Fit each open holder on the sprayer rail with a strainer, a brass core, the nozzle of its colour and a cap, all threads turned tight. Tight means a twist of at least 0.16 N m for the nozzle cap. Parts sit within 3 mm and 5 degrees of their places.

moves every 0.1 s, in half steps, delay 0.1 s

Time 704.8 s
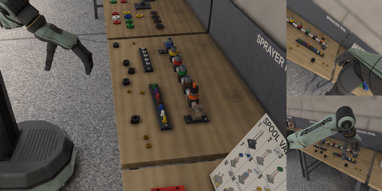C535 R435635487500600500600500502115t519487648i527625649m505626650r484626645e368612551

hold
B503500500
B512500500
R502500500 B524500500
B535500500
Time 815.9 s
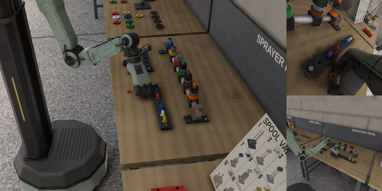C535 R496720569493599516541517410006t522537629i524571630m508552590r487549580e412694615

Rt500503499i500498500
Ri500497500m500500496r500500496
Rt500503499m500500496r500500497
R500504502t500504499m500500496r500500497
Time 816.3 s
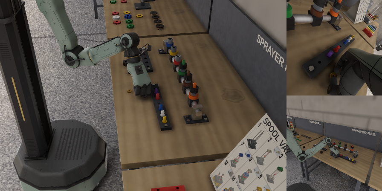C535 R496721569493599516541517410005t522537628i524571630m508552586r487549576e411694615

R500492502i500496499m500500496r500501497
R501474504500498500500t501505498i501495498m500500496r500501497
R510442509500492500500
R519420517500486500500t500506498i501494498m500501497r500501497
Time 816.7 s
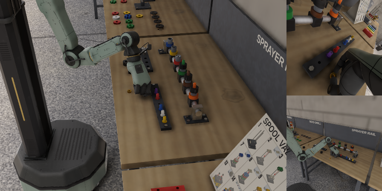C535 R496718569493598516541517410005t522537629i524571630m508552580r487549572e412694615

R533416528500476500500
R545426537502468500500
R550440542502464500500m500501498r500501498
R550452542500464500500
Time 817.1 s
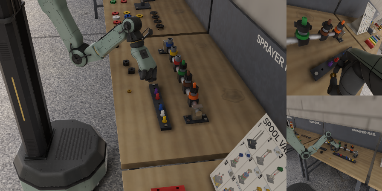C535 R501703574491599514553517417005t522537629i524570631m508553578r487550569e422690612

R550462542500464500500
R550468542502464500500
R550472542502464500500
R550478542500466500500
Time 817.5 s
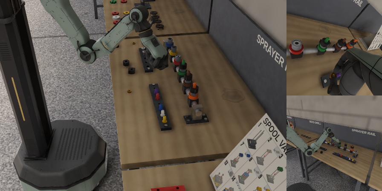C535 R514692584486598511576517437006t522537629i524570631m508554576r487551567e432685612

R548482542500466498500
R548484542500464498500
R548486542500464498500
R548488542500466498500
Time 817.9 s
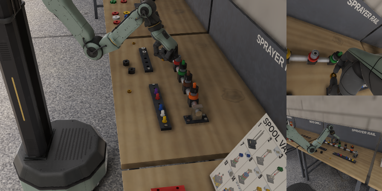C535 R524688594484598507590518460006t522537629i524570631m508554576r487551567e440681613

R548492542502466498500
R548498542502466498500
R548504542500466498500
R546508539500466498500
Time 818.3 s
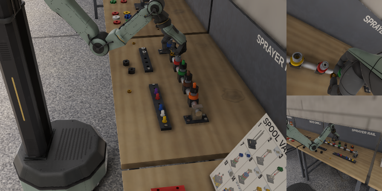C535 R535686603482598503597518485006t522537629i524570631m508554576r487551567e447676614

R533514528500476500500
R519518517500486498500
R506514508
hold
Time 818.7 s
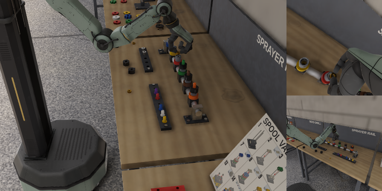C535 R542689609482598499598518504006t522537629i524570631m508554576r487551567e451673615

hold
R500504498
R500508498
R500508498
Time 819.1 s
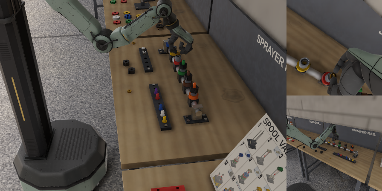C535 R543690609483599499598517504006t522537629i524570631m508554576r487551567e451673615

R500508500
R500508500
R500506500
hold
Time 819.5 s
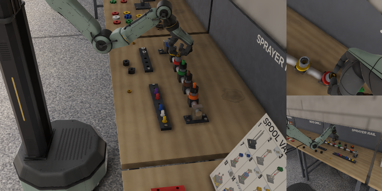C535 R543692609483599499598517504006t522537629i524570631m508554576r487551567e450674615

R500502500
hold
hold
R500502500500498502500t501504499i501496498
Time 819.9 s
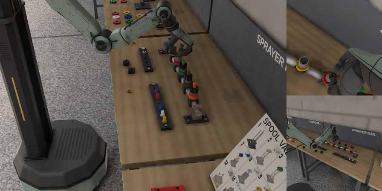C535 R543692609483599499598517504006t522537629i524570631m508554576r487551567e450674615

Rt500501499i500499499
R500500500500498500500t500499500i500501500
hold
Rt500499500i500502501
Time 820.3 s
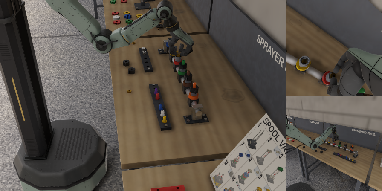C535 R543692609483598499598517506006t522537629i524570630m508554576r487551567e450674615

Rt500498500
Rt500496500i499504500
Rt500494500i498510500m500499504r500499504
Rt500497500i498511500m500498508r500497507
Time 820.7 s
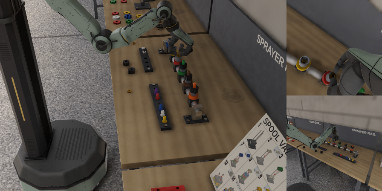C535 R543692609483599499598517506009t522535629i524571631m508554576r487551567e450674615

Rt500500499i499506500m500498509r500497508
R500498500t500503500i500498500m500500510r500499509
R498486500t500501499i500499499r500500506
R495470495t501503499i501497499m500501502r500500502
